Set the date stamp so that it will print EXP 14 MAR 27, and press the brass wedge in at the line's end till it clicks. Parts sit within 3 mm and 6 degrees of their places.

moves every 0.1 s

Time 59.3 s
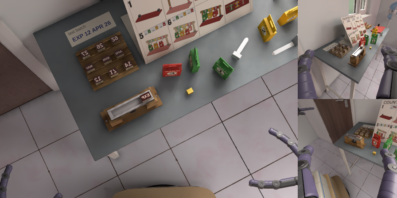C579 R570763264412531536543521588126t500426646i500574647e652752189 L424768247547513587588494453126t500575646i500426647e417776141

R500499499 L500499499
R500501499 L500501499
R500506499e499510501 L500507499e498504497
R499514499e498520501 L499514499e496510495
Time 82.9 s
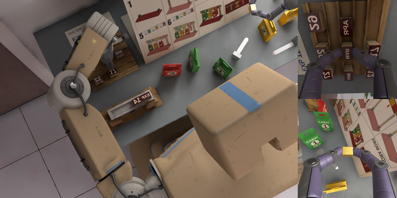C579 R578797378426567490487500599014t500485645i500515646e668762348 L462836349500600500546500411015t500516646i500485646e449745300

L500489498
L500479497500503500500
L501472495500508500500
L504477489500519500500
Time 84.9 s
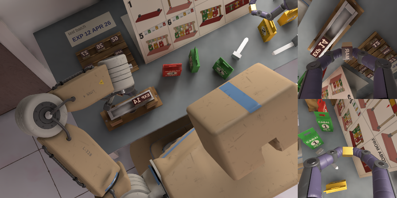C579 R578797378426567490487500599014t500485645i500515646e668762349 L477810316500600501408499539014t500515645i500485646e441716283

L507502480499540500500e500498498
L507505481499538500500e500499500
L507505482500535499500e500500500
L505504486500528499500
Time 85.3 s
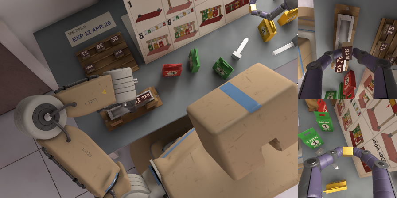C579 R578797378426567490487500599014t500485645i500515646e668762349 L480813308500600500442500581014t500515645i500485646e441715282

L504502489500521500500
L502501493499511500500
hold
L500499499500500500500
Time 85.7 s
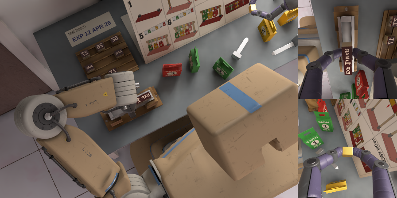C579 R578797378426567490487500599014t500485645i500515646e668762349 L481813306500600500454500589014t500515645i500485646e441715282

hold
L500500498
L500504498500501500500
L501509499
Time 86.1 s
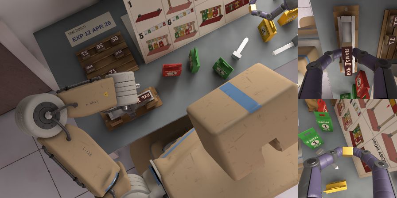C579 R578797378426567491487500599014t500485645i500515646e668762349 L481815306500600500455500589014t500515645i500485646e441716283

L501510499
L500508499
L501504500
L502502500
